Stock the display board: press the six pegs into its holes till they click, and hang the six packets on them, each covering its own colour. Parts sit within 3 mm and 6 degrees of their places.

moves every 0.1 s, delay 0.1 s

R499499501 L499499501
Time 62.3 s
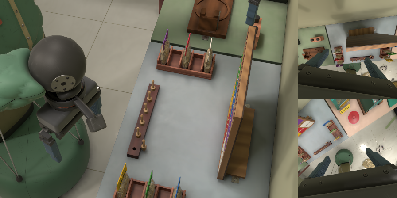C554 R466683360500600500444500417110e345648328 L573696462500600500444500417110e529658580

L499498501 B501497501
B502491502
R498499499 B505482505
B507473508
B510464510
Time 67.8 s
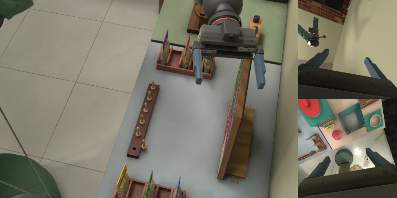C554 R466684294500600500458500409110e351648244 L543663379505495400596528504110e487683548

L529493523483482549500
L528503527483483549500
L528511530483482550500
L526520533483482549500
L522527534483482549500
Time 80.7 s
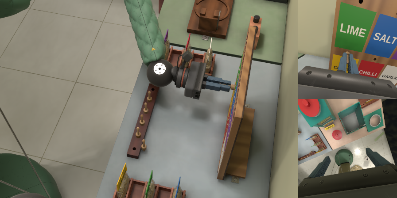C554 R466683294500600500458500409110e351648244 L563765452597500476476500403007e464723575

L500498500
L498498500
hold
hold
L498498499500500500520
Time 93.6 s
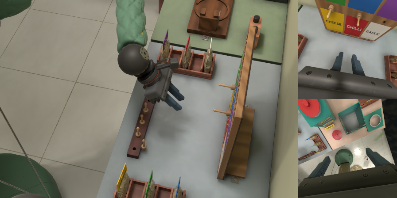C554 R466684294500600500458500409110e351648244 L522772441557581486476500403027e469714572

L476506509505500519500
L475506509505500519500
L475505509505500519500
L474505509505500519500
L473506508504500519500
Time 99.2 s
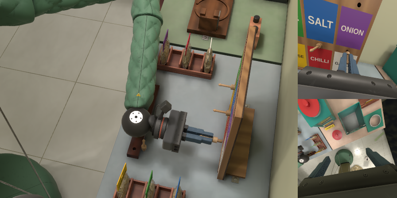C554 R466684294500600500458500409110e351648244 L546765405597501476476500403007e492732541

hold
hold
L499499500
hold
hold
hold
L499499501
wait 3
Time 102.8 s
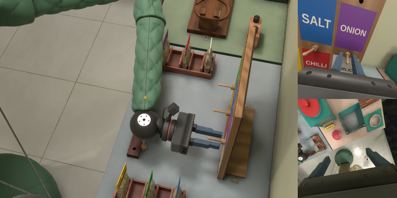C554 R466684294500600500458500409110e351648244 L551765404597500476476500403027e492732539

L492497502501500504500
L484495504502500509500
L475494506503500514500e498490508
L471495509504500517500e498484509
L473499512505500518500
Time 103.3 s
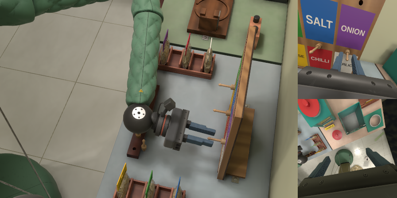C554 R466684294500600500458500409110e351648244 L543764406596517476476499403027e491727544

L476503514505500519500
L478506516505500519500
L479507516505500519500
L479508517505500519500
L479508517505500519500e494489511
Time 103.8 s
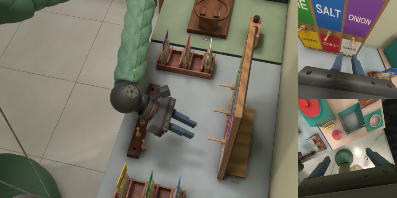C554 R466684294500600500458500409110e351648244 L531767414584551479476500403027e486722552

L479507517505500519500e495486509
L479506517504500519500
L478506517504499519500
L477506517505500520500
L478506516505500519500
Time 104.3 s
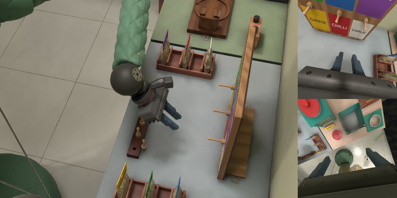C554 R466684294500600500458500409110e351648244 L520771423563576484476500403027e483717557

L478506517505500519500
L477506517505500519500
L476506517505500519500
L475506516505500519500
L474506513505500519500e501498499
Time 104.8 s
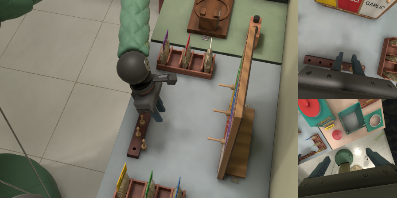C554 R466683294500600500458500409110e351648244 L507775433528596493476500403027e478714563

L473507509505500518500e504499496
L475506507504500516500e504502495
L482503504503500512500e505502494
L489501502502500507500
hold
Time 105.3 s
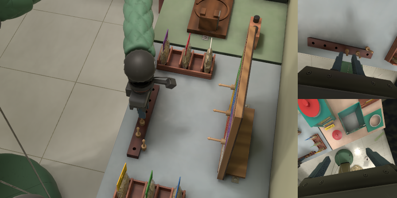C554 R466684294500600500458500409110e351648244 L495779437501600500476500403027e479714562

hold
hold
L499503500
L499507500
L499515500
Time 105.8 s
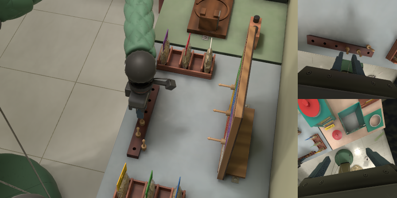C554 R466683294500600500458500409110e351648244 L495780437500600500476500403027e479715562

L499521500
L499522500
L499519500
L499512500
L499506500
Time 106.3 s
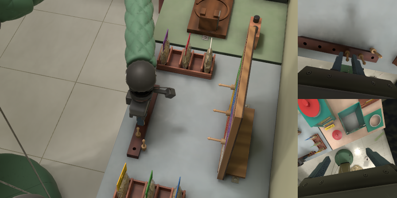C554 R466684294500600500458500409110e351648244 L495791437500600500476500403027e479718561

L499501500
hold
L499498500500500500473
hold
hold
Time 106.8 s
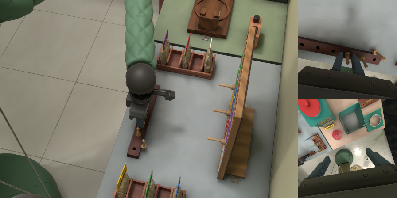C554 R466683294500600500458500409110e351648244 L495792438500600500476500403025e479719561

hold
hold
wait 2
L499495500
L499491500
L499484500500500499500
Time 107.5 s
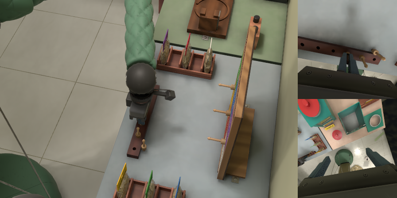C554 R466684294500600500458500409110e351648244 L495791438500600500476500403007e479718562

L500478499500500498500e503492497
L504475498499500495500
L509475498498500491500
L516476498497500487500
L522477499496500484500
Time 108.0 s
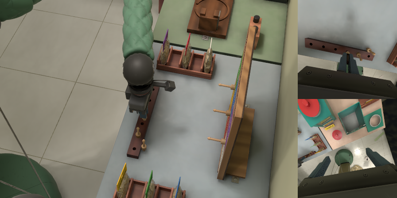C554 R466684294500600500458500409110e351648244 L498779437510599498476500403007e478714563

L526476503495500481500
L528474507495500480500
L529472510495500481500
L530471511495500481500
L531471511495500481500
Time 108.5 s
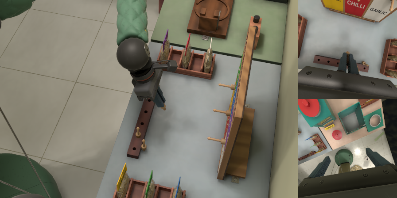C554 R466683294500600500458500409110e351648244 L514766440543590489476500403007e470712572

L530471511496500481500e488496510
L531470511496500480500e488496510
L530469510495500480500e488497510
L529469511495500481500
L529469511495500481500
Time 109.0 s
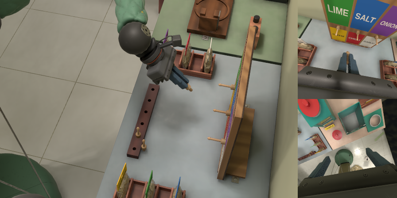C554 R466684294500600500458500409110e351648244 L531751446571568482476500403007e461710579

L528469511495500481500
L528469511495500481500
L528469511495500480500
L526471510495500480500
L524477507495500480500
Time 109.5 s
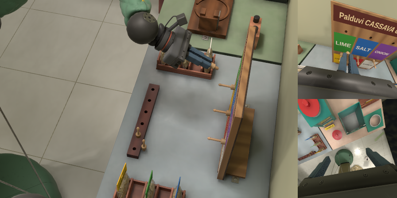C554 R466683294500600500458500409110e351648244 L547735452590537477476500403007e454710584

L520485504496500481500
L516493501496499483500
L512498498496500484500
L507500498497500488500
L502499498498500493500
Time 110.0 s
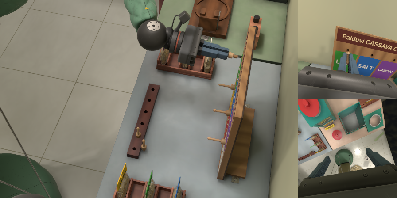C554 R466684294500600500458500409110e351648244 L557730454597505476476500403007e456713583

L499498499499500497500
hold
hold
hold
L500498499
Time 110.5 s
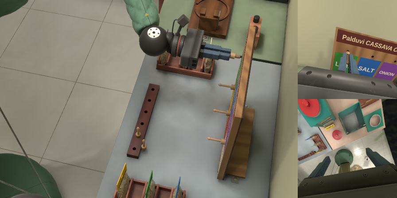C554 R466683294500600500458500409110e351648244 L558730454597500476476499403007e456713583

L502498499
L503498499
L504499499
L504498498
L504498498
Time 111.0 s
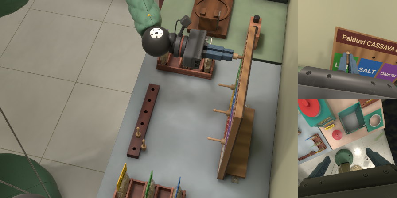C554 R466683294500600500458500409110e351648244 L560730453597500476476499403007e457714582

L505498499
L505498499
L505498499
L505498499e509498493
L506498498
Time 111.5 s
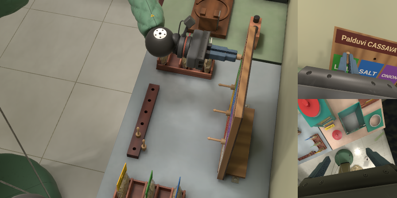C554 R466683294500600500458500409110e351648244 L562730452597500475475499403007e459713581

L507498498
L507499498
L507498499
L506498499
L504498500
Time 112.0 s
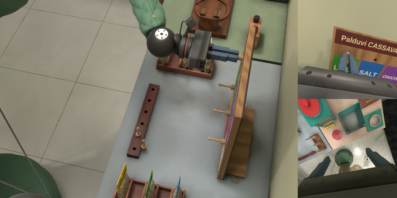C554 R466683294500600500458500409110e351648244 L563730452597501476476499403007e460713580

L502499500
L500499500
L499498501
hold
L499498500
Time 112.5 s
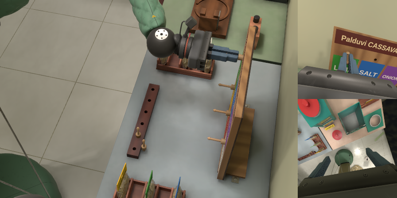C554 R466684294500600500458500409110e351648244 L563730452597500475475499403007e459713580

hold
hold
L499498500500500500520
hold
hold
L498498500
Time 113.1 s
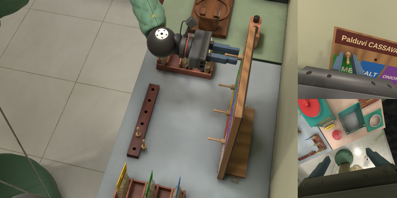C554 R466683294500600500458500409110e351648244 L563730452597500476476499403027e459713580

L497498500
L493499501501500502500
L488500502502500506500
L479501504503500511500
L471503504504500516500
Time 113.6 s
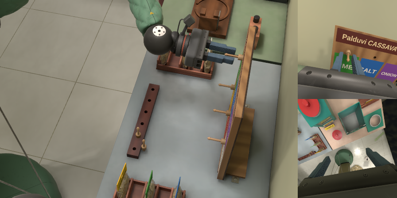C554 R466684294500600500458500409110e351648244 L558731454597510476476500403027e456712583

L469508499505500518500
L468514492505500519500
L469520485505500519500
L470523481505500520500
L471523480505500519500
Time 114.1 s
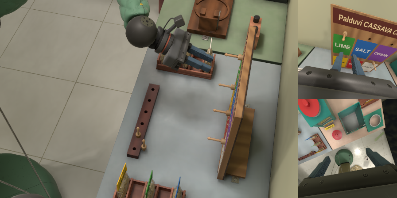C554 R466684294500600500458500409110e351648244 L542740449587544478476500403027e458711582

L469522480505500519500
L469522480505500519500e526498479
L469522480505500519500e527498477
L468522480505500519500e527500476
L468522480505500519500e527501475
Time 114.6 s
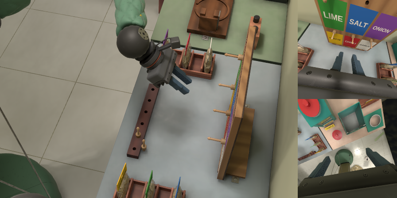C554 R466684294500600500458500409110e351648244 L525754438565574484476500403027e470710572

L469521480504500519500
L468522480505499520500
L469521481505500519500
L468520481505500519500
L467521484505500519500
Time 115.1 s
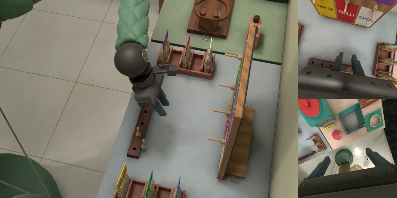C554 R466684294500600500458500409110e351648244 L508766428535593492476500403027e482712558

L468521488504500519500
L469522496504500519500
L471521502504500518500e507505490
L478515504503500513500e504504494
L486508503502500508500
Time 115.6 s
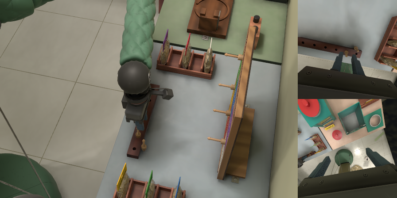C554 R466683294500600500458500409110e351647244 L494777425504600499476500403027e487715552

L492504502501500505500
hold
L499499500
hold
L499499500
L499502500
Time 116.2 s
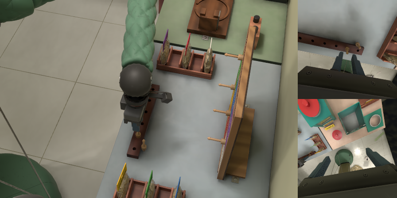C554 R466684294500600500458500409110e351647244 L492779426500600500476500403027e487716552

L499507500
L499515500
L499521500
L499521501
L500518501
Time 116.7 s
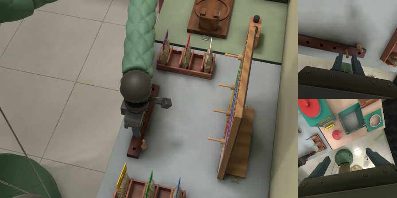C554 R466684294500600500458500409110e351647244 L492788426500600500476500403027e487719551

L500512500
L499506500
L499501500
hold
L499499500500500500473
hold
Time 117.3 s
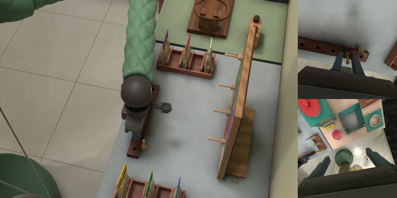C554 R466684294500600500458500409110e351647244 L492792426500600500476500403027e487721551

hold
hold
L499498500
L499495500
L499491500
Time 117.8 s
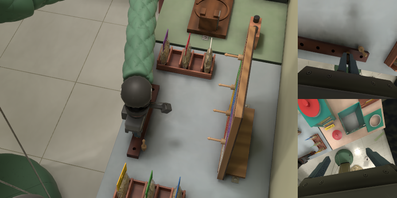C554 R466684294500600500458500409110e351647244 L492792426499600500476500403007e487721551

L500484500500500499500e503493497
L501478500500500498500e503491497
L504475499499500495500e502492497
L509475497498500491500e501493500
L515476497497500487500e500494501
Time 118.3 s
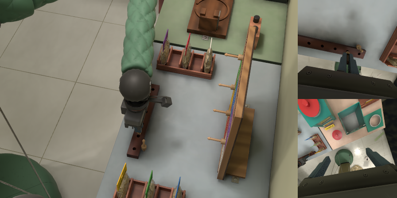C554 R466684294500600500458500409110e351647244 L494782426505600499476500403007e486716552

L521477498496500484500e499492501
L525476499496500481500e498494504
L527473501495500480500
L529472503495500480500
L529471504495500481500
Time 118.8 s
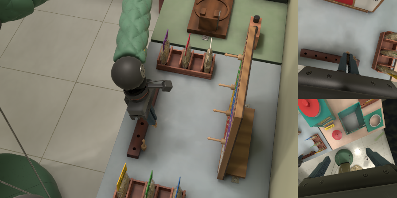C554 R466684294500600500458500409110e351648244 L507769425536593491476500403007e483713557

L528471503495500481500
L529470504495500481500
L529470504496500480500
L528469504496500480500e495497505
L527470504495500481500e494497506
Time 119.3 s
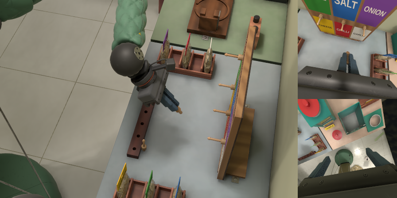C554 R466683294500600500458500409110e351648244 L523754427567573484476500403007e478711563

L527470503495500481500e495498507
L528469504495500480500e495501506
L527469504495500481500
L526469504495500481500
L525471503495500480500
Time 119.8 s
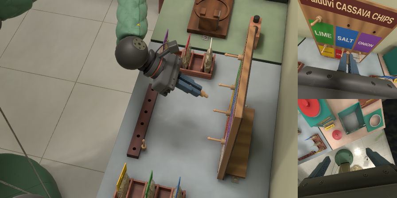C554 R466683294500600500458500409110e351648244 L539738429587544478476500403007e474711567

L522478502495500480500
L519485500496500481500
L515493499496500482500
L511498498496500484500
L507500498497500488500e506507493
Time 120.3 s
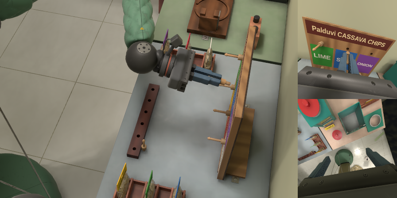C554 R466684294500600500458500409110e351648244 L550730430597509476476500403007e474716567

L503500498498500493500
hold
hold
hold
hold
